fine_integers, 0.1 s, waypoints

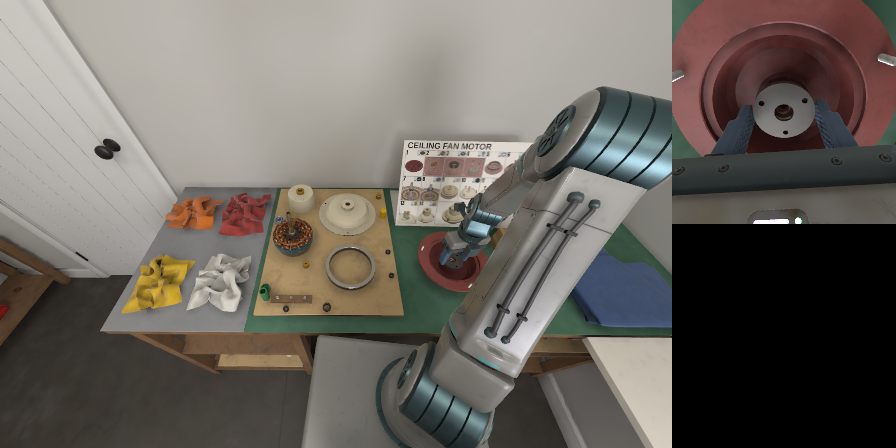R 450 -165 53, 0 0 -100, 28 -96 0, 62. Base. Camera 0 158 717, 64 7 -77, 10 -99 0
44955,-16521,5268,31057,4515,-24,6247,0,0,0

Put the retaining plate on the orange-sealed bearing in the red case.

44955,-16521,4868,31058,4511,-26,5647,3,0,5
